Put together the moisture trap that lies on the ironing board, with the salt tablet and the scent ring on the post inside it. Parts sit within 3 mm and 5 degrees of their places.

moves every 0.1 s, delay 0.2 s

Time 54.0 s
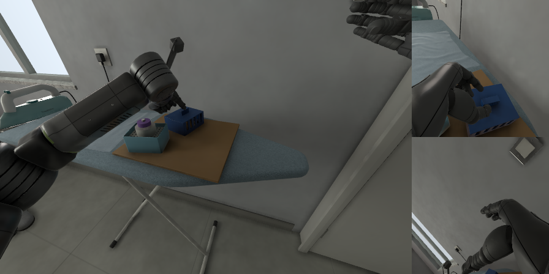C533 R561498318408489538540465585096t515488623i521606624m504606625r487607622l472604602e613585255 L475553370541571557581500442017t515476625i515431626m506457574r490460566l479461559e415552289

L506512508t500496500i500503500m501500500r499500500
L505510507t500495500i500506500r499500500
L504506505t500496500r500500501
L501503502t500496500i500506500m499500500
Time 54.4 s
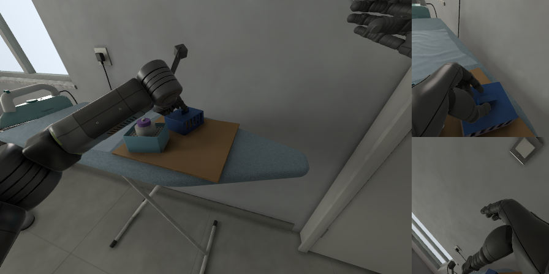C533 R561498318408489538540465585096t515488623i521606624m504606625r487607622l472604602e613585254 L477557373541571558581500442010t515471624i515435625m506457574r490460566l479461559e417553290

L500502500t500495500i501506500m499500500
Li501506500
Lt500498499i501503499r500500499
Lt500494498i501507497m500500499r500500498l500500499
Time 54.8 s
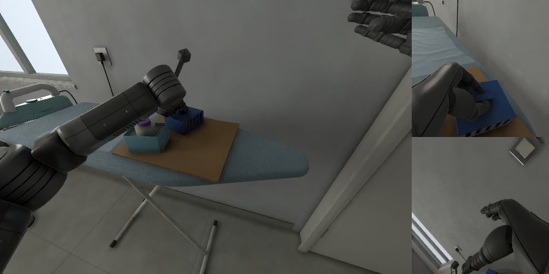C533 R561498318408489538540465585096t515488623i521606624m504606625r487607622l472604602e613585255 L478559374541571558581500442003t515467625i516441626m506457574r490460567l479461560e418554290

Lt500490497i501510496m500500497r500500497l501500497
Lt501488496i502511496r500500497
L499495499t501488496i502511496m500500497r500500497l501499497
L499489499m500500497r500500497
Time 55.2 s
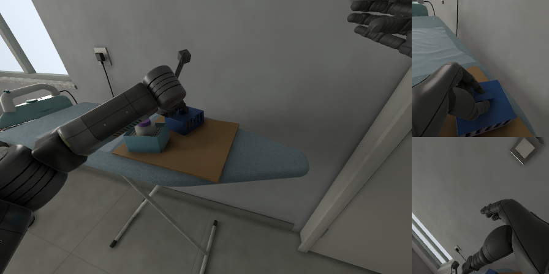C533 R561498318408489538540465585096t515488623i521606624m504606625r487607622l472604602e613585254 L478559374541571558581500442002t515467624i516442625m506457573r490460564l479461558e418554290

L499477499m500500497r500500497l500500498
L499467498m500500497r500500497l500500498
L496458495501503500500
L490454490500509500500m500500497r500499497l500499498e492479494
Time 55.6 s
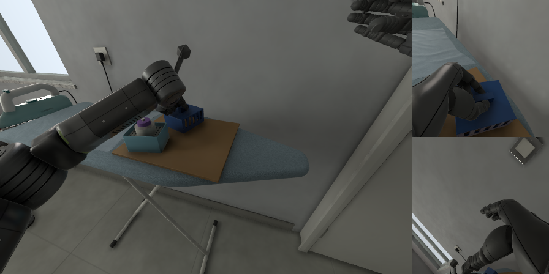C533 R561498318408489538540465585096t515488623i521606624m504606625r487607622l472604602e614585254 L478554374541571558581500442002t515466624i516442625m506456569r490460561l479460555e419551290

L484458486500514500500e480483490
L481467484500517500500m500500497l500499498
L481479482500519500500m500500497r500499498
L481486482500519500500
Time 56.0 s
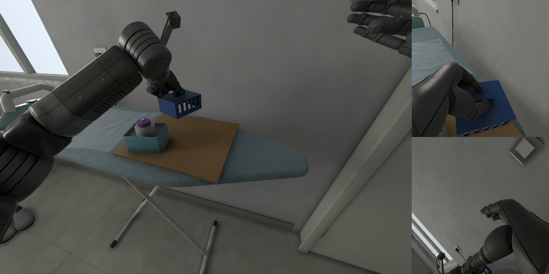C533 R561498318408489538540465585096t515488623i521606624m504606625r487607622l472604602e613585255 L474538371548571552573500432002t515466624i516442625m506456566r490459558l479459553e413545287

L481491482500519499500
L481493482501519499500m500499499r499498499l500499499
L481495482501520500500
L481496482500520500500
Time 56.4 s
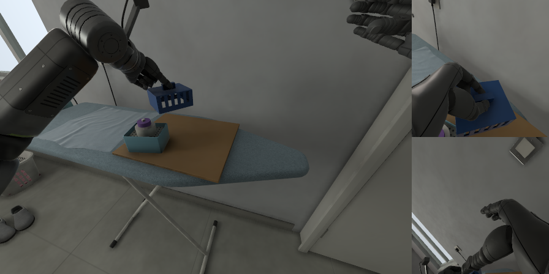C533 R561498318408489538540465585096t515488623i521606624m504606625r487607622l472604602e614585254 L468533364560571538553500415002t515466624i516442625m506456563r490458556l478459551e402547282

L482497482500519500500
L483497483500519500500
L483499483500519500500e485506489
L483502483500519500500
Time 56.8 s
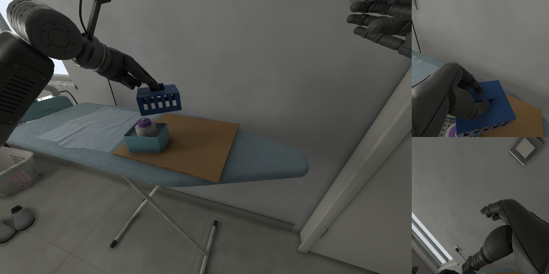C533 R561498318408489538540465585096t515488623i521606624m504606625r487607622l472604602e614585255 L461532356568570521529501404002t515466624i516442625m506455563r490457556l478458551e394551277

L482507482500519500500
L484515483500519500500
L487521487500515500500
L492523492500509500500
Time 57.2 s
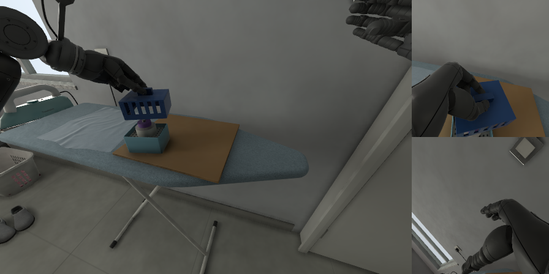C533 R561498318408489538540465585096t515488623i521606624m504606625r487607622l472604602e614586255 L455535349571571503504501400002t515466624i516442625m506455563r490457556l478458551e388555274

L497518495500504500500
L500509497t502489497
hold
hold
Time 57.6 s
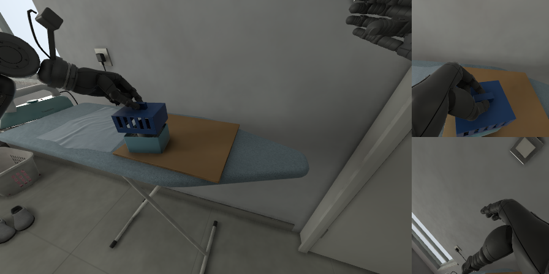C533 R561498318408489538540465585096t515488623i521606624m504606625r487607622l472604602e614586255 L452543346571570495492501400002t515466624i516442625m506455563r490457556l478458551e386560271

hold
hold
hold
L501499499
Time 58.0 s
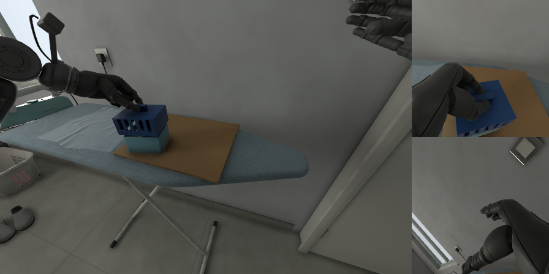C533 R561498318408489538540465585096t515488623i521606624m504606625r487607622l472604602e614586255 L452543346571570495492501400003t515466624i516442625m506455563r490457556l478458551e386560271

hold
hold
L500498499
Lt503488496
hold
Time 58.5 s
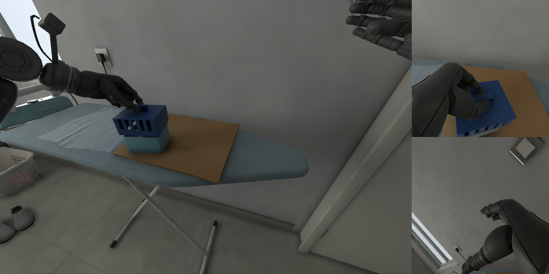C533 R561498318408489538540465585096t515488623i521606624m504606625r487607622l472604602e614586255 L452543346571570495492501400003t515466624i516442625m506455563r490457556l478458551e386560271

L500500499500498501500
L501502499499497501500
L501504499
L500504499
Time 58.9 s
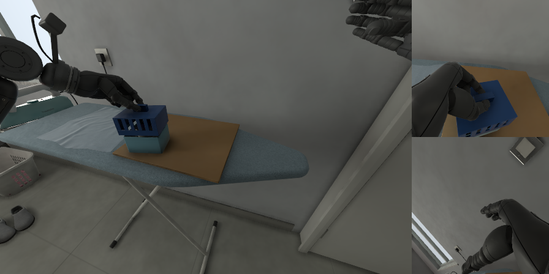C533 R561498318408489538540465585096t515488623i521606624m504606625r487607622l472604602e614586255 L452544346570571496494500400002t516466624i516442625m506455563r490457556l478458551e386560271

L500504499
L500504498
hold
hold
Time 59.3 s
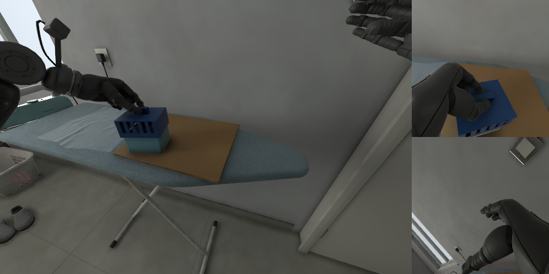C533 R561498318408489538540465585096t515488623i521606624m504606625r487607622l472604602e614586255 L452546346570571496495500400002t516466624i516442625m506455563r490457556l478458551e385561270

hold
L500500499501500500500
L500501499502501500500t501492498i501509498
L500502498502501500500t500497499i500503499
Lt500501500i500499500
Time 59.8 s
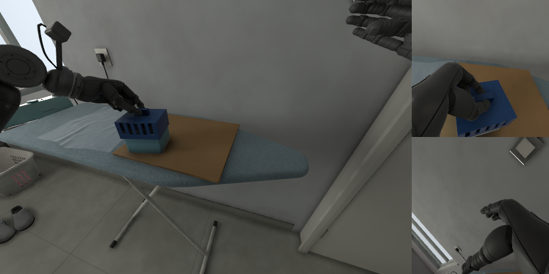C533 R561498318408489538540465585096t515488623i521606624m504606625r487607622l472604602e614586255 L452547346570571497495501400002t516466624i516442625m506455563r490457556l478458551e385562270

Lt500501500
Lt500502500i500498500
Lt501502500i500498500
Lt501504500i500496500
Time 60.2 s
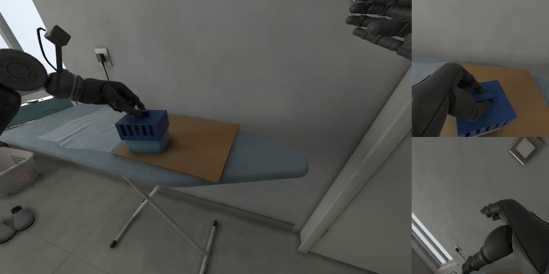C533 R561498318408489538540465585096t515488623i521606624m504606625r487607622l472604602e614586255 L452547346570571497494502400006t516469624i516440626m506455563r490457556l478458551e384563270

Lt500503500i499496500m500500502r500501502l500501501
L500499499m500503504r501503503l501503503
L500494499t499500500i499498500m500501507r500501505l501502506
L500486499t499500500m500500504r500501504l501501504
L493478499500498500500t499504500i500495499m500500503r500499505l500500502
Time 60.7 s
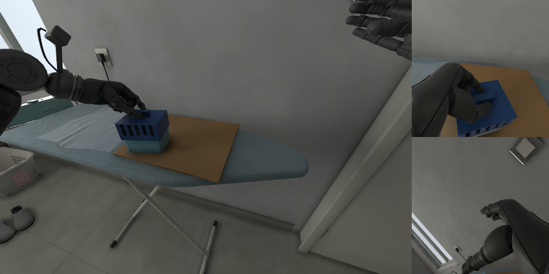C533 R561498318408489538540465585096t515488623i521606624m504606625r487607622l472604602e614586255 L452547346570571497494502400010t516472624i515436626m506457566r490459558l478460553e384562270

L482476497500495500500t499510500i500490499m500500502r500501505l500500502
L470475497500492500500t500515500i500485500m500500502
L462472496500489500500t500515500i500485500m500500502r500500502
L460470496500488500500m500500504r500500501l500500502e491483489
